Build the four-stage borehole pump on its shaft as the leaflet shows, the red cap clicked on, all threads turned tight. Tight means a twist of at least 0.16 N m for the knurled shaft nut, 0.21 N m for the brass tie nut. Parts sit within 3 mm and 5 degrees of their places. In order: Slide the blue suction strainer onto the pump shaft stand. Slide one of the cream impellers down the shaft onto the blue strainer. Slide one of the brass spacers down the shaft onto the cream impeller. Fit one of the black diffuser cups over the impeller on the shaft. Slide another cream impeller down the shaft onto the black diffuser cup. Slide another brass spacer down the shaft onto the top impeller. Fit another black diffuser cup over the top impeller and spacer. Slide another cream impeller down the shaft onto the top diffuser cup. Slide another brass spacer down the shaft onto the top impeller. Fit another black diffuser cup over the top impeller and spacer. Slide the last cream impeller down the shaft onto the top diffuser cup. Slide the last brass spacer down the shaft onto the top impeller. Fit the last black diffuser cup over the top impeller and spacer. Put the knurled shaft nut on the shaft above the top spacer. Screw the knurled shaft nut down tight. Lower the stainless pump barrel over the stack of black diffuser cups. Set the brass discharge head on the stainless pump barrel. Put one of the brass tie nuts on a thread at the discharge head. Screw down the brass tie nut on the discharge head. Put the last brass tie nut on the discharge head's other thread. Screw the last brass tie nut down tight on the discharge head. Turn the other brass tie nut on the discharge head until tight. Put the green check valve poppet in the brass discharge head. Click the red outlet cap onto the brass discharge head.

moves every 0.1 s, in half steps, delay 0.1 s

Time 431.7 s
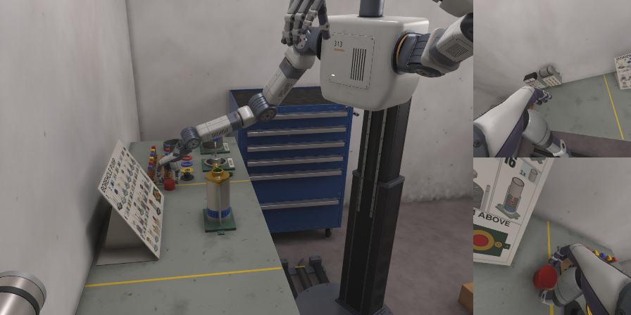C522 R427687632500600499404500529053t516512625i524580626m507580625r490540566l479539559e527611647 L539521466500600500579500561096t515512623i521394624m504394625r487393622l472396602e626511450

Rt500509499i500496500m500496500r500501498l500500499
Rt500502500i500498500m500499500r500501500l500499500
Rt500509499i500494499m500495499r500500499l500500499
Rt499504500i500495500m500495500r500500501l500500501
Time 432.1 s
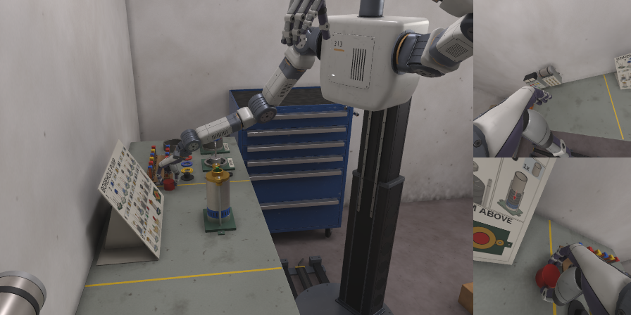C522 R427687632500600499404500529045t516517624i524577625m507577625r490541565l479539559e527611647 L539521466500600500579500561096t515512623i521394624m504394625r487393622l472396602e626511450

Ri500495500
Rt500508499i500497500m500498500
Rt502522495i499492498m499492497r500500498l500500498
Rt504535489i498485496m499486495r500500497l501500497
